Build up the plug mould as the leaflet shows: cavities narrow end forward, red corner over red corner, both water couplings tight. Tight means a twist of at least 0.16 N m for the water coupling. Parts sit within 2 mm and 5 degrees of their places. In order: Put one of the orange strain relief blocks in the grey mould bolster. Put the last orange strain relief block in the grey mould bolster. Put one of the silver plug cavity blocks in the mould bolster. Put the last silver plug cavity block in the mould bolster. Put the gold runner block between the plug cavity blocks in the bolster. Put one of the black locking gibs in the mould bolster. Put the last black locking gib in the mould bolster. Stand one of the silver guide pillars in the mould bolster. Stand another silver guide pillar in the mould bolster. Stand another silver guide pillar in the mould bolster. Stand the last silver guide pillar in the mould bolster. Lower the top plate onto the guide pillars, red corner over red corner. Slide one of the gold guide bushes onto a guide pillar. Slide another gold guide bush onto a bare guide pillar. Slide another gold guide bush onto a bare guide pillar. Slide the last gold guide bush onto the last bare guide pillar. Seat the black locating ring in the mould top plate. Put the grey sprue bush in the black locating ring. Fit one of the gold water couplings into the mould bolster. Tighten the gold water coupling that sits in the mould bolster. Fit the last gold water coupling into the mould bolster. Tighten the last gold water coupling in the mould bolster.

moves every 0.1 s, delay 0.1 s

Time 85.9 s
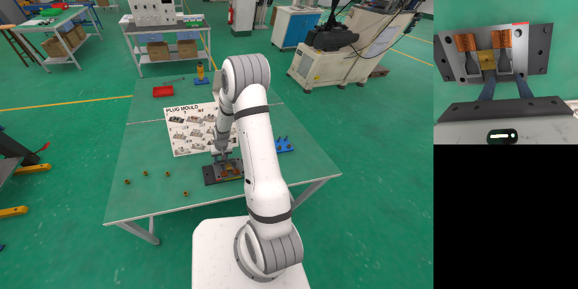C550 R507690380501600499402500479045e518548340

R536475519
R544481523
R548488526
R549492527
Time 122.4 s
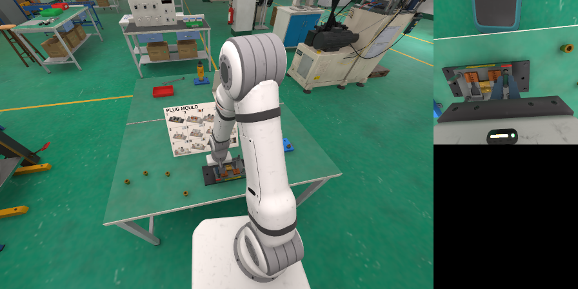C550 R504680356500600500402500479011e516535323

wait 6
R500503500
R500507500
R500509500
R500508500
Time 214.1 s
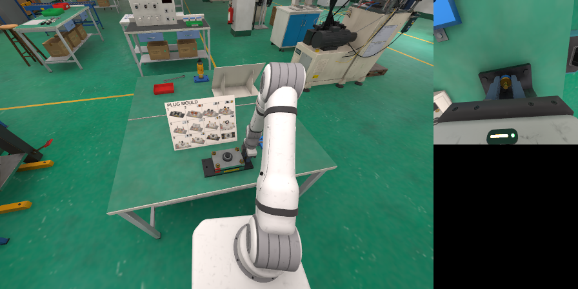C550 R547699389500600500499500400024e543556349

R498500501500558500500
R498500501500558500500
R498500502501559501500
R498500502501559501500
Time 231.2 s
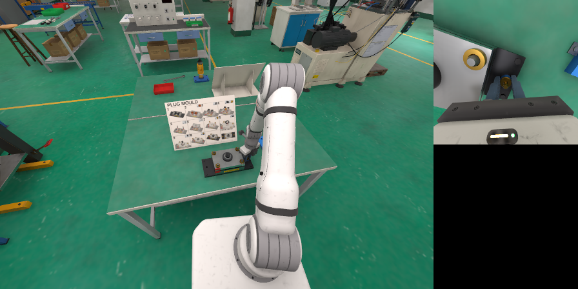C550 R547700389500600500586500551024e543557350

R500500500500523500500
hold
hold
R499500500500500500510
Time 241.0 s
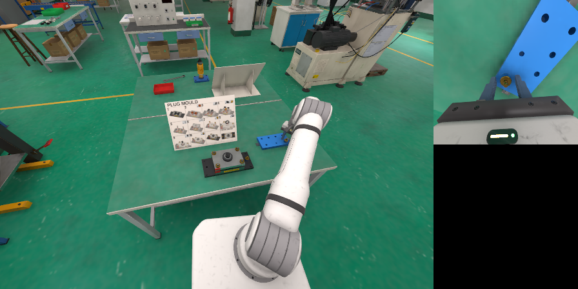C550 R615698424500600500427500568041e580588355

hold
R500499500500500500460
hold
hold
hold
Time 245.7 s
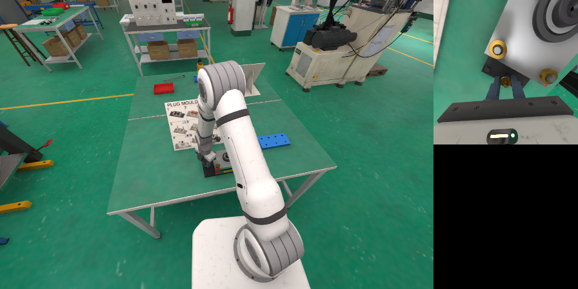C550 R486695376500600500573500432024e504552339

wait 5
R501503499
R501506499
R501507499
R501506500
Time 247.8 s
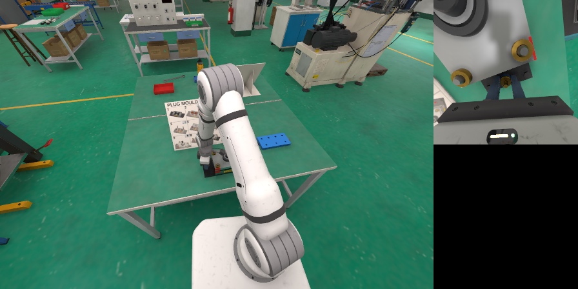C550 R487699376500600500481500402024e503555341

R499502499500558500500
R499502500500558500500
R499502500500557501500
R499502500500557501500
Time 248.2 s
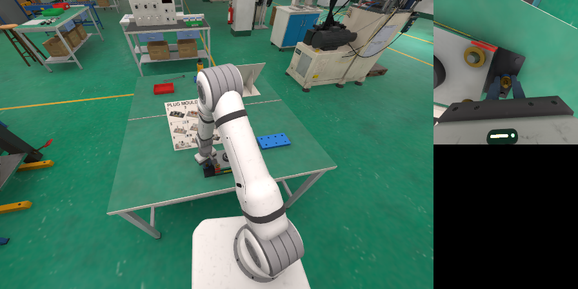C550 R487699376500600500415500447024e503555341

R499502500500557501500
R499502500500557501500
R499502500500557501500
R499502500500558501500
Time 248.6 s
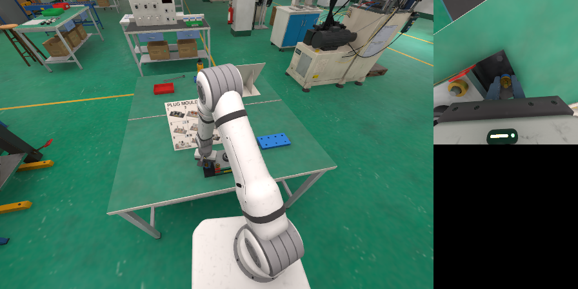C550 R487699376500600500403500525024e503555341

R499502500500558501500
R499502500500557501500
R499502500500557501500
R499502500500558501500
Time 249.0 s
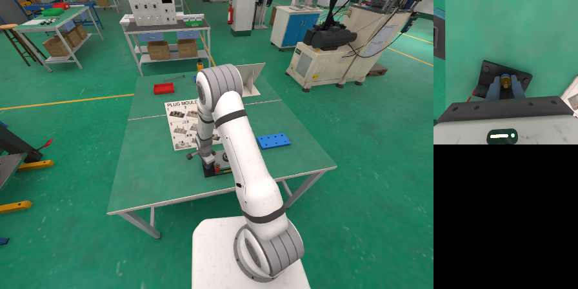C550 R487699376501600500451500587024e503555341

R499502501500558501500
R499502501501557500500
R500502501501557500500
R500502501501557501500
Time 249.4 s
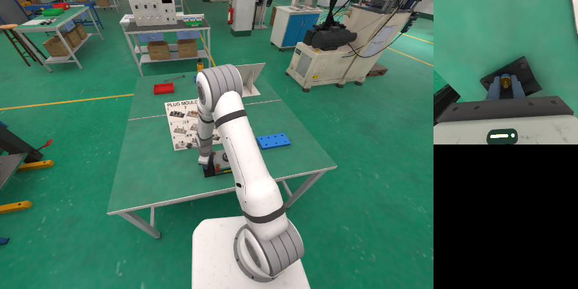C550 R487699376501600500530500595024e503555342

R500502501500554501500
R500502501500535500500
R500502500500514500500
hold
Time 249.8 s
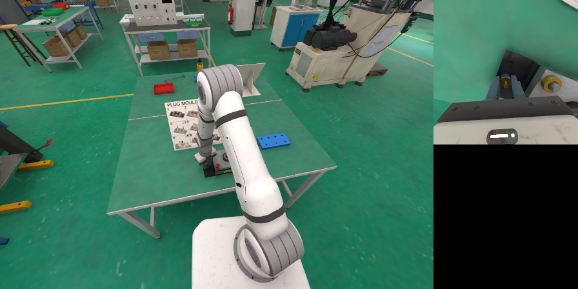C550 R487699376500600499579500561024e503555342

hold
R500502500500500500510
hold
hold
hold
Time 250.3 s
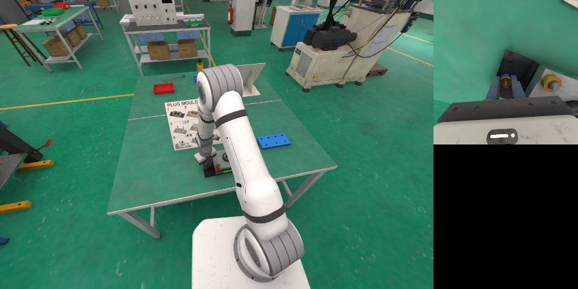C550 R487699376500600499580500560025e503555342

R500500500500496500500
R500499500500477500500
R500500500500456500500
R500500500501445500500
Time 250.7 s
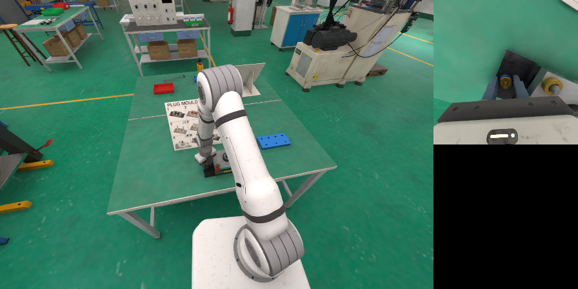C550 R487699376500600499572500570034e503555342

R500500500500443500500
R500500500500442500500
R500500500500442500500
R500500500500442500500
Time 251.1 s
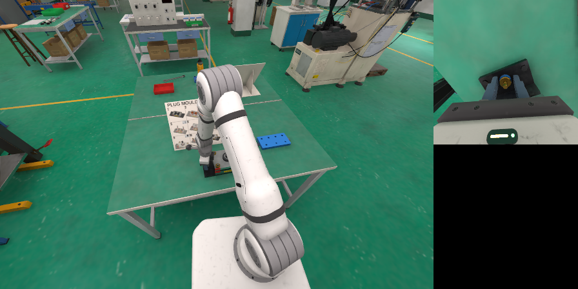C550 R487699376500600500499500600034e503555342

R500499500500442500500
R500500500500442500500
R500500500500442500500
R500500499500442499500
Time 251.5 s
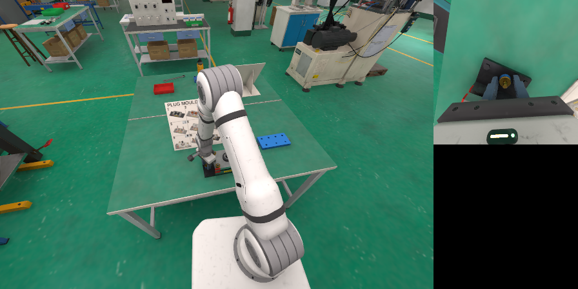C550 R487699376500600500425500567034e503555342

R500500500500442499500
R500500500500442500500
R501500500500442500500
R501499499500442500500
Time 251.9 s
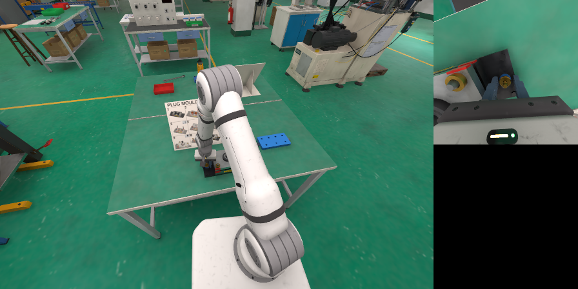C550 R487699376500600500401500489034e503555342

R500499499500442500500
R500500500500443500500
R500500500500443500500
R500500500500442500500
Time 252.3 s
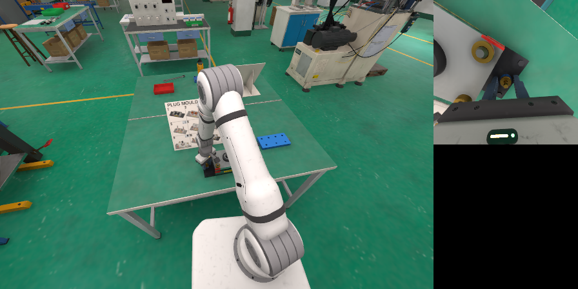C550 R487699376500600500441500420034e503555342

R500500500501442500500
R500500500501442500500
R500500500500442499500
R500499500500442499500
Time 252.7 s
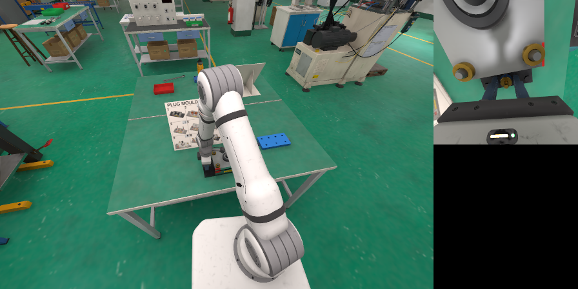C550 R487699376499600500519500402034e503555342

R500500500500442500500
R500500500500442500500
R500500500500442500500
R500500500500442500500
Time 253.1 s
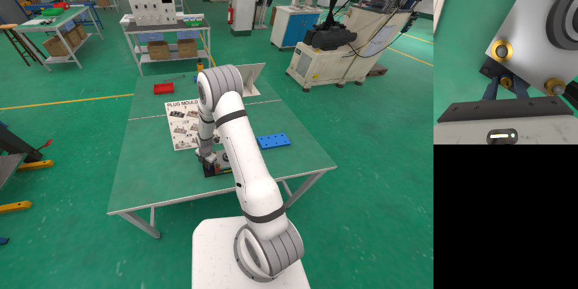C550 R487699376500600499586500448034e503556342

R500500500500446500500
R500500500500465500500
hold
hold
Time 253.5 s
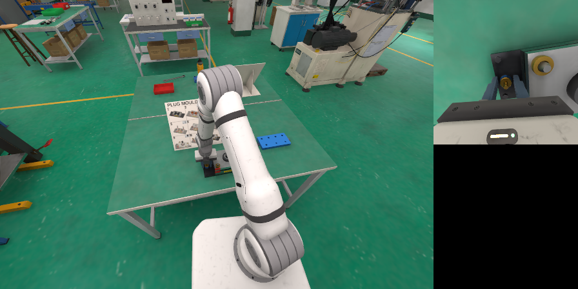C550 R487699376500600499599500517034e503556342

hold
R500499499500500500466
hold
hold
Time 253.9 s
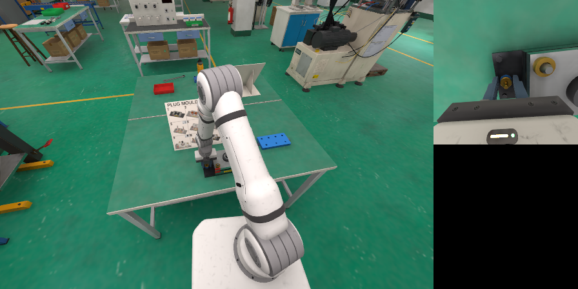C550 R487699376500600499598500519027e503556342

R500500500
hold
hold
R500500500500513500500
R500500500500535500500
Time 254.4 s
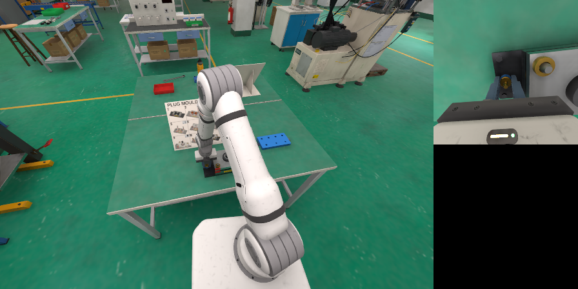C550 R487699376500600499599500517024e503555342

R500500500500551500500
R500500500500557500500
R499500500500558500500
R499500500500558500500
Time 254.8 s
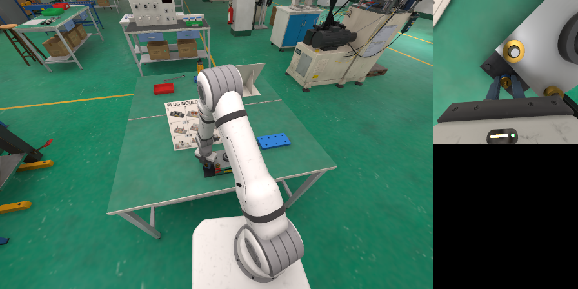C550 R487699376500600499585500448024e503555342

R499500500500558500500
R499500500500558500500
R499500501500558500500
R499500501500558500500
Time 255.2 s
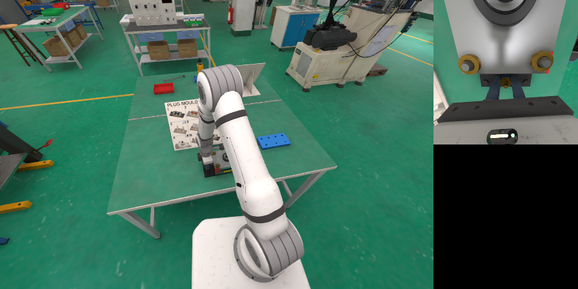C550 R487699376500600499519500402024e503555342

R499500501501558500500
R499500501501558500500
R499500501500558500500
R499500501500558501500
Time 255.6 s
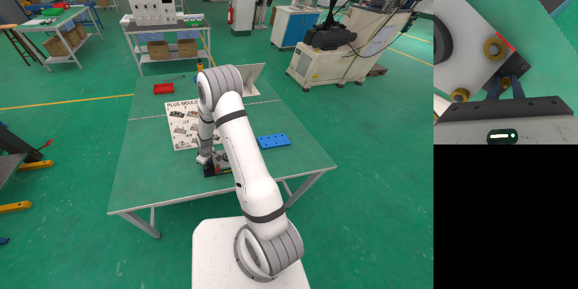C550 R487699376500600500440500420024e503555342

R499500501501558500500
R499500501500558500500
R499500501500558501500
R500500501501558500500
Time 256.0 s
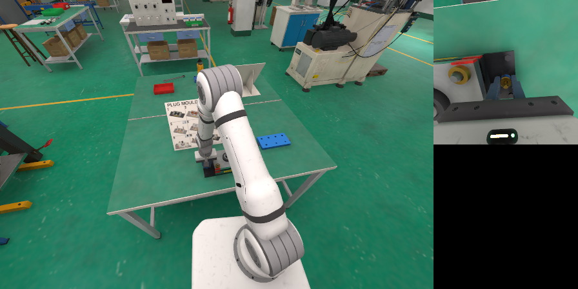C550 R487699376500600500400500491024e503555342

R500500501501558500500
R500500501501558501500
R500500501500557501500
R500500501500557500500
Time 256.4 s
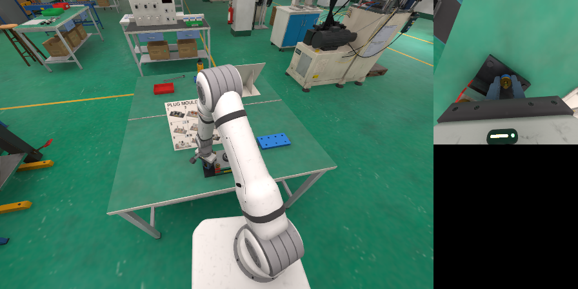C550 R487699376500600500426500567024e503555342

R500501501501558500500
R500501501501558500500
R500501501500558500500
R500501501500558500500
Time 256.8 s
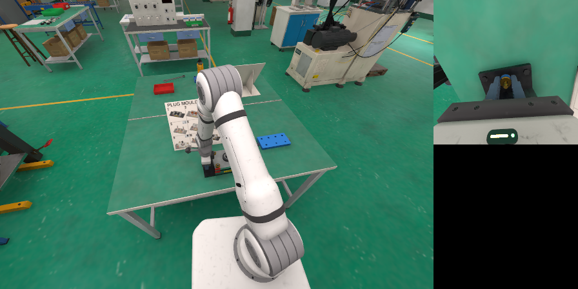C550 R487699376501600500499500600024e503556342

R500501501501558500500
R500501501501558500500
R500501500500546500500
R500501500500523500500
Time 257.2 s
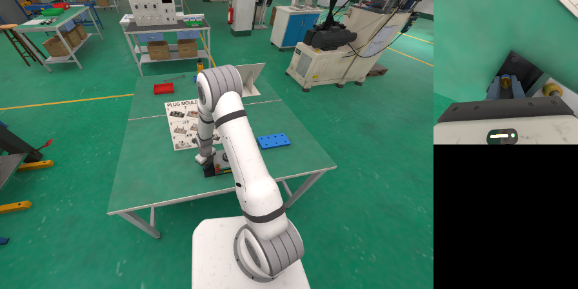C550 R487699376500600499573500568024e503556342

R500501500501506500500
hold
R500501500500500500500
hold
hold
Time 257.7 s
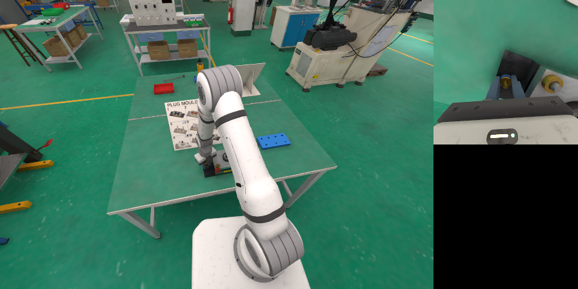C550 R487699376500600499581500559024e503556342

R500501500500499500510
hold
hold
hold
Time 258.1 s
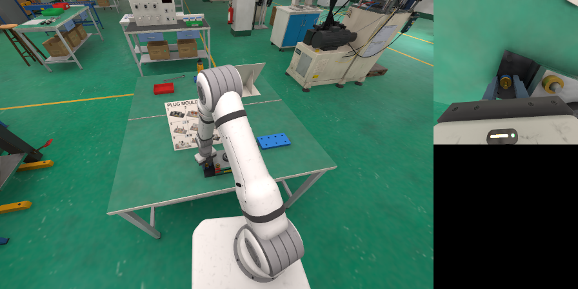C550 R487700376500600499580500559034e503556342

R500499500500488500500
R500499500500466500500
R500499500500449500500
R500500500500442500500
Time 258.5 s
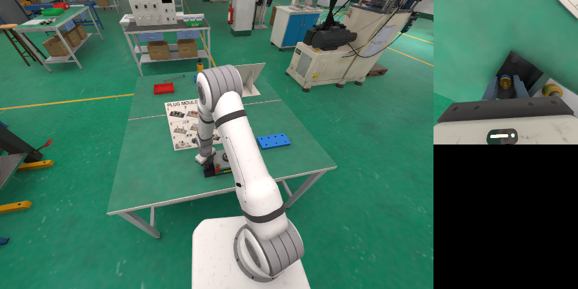C550 R487700376500600500558500581034e503556342

R500500500500442500500
R500500500500442500500
R500500500500442500500
R500500500500442500500
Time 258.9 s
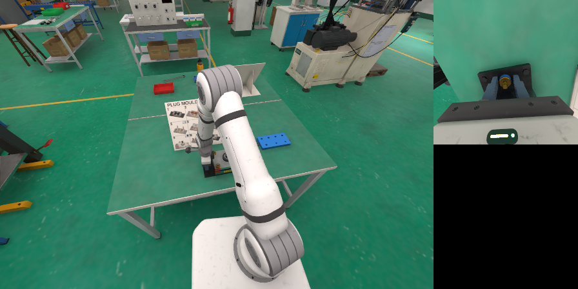C550 R487700376500600500479500598034e503556342

R500500500500442500500
R500500500500442500500
R500499499500442500500
R500500499500442500500
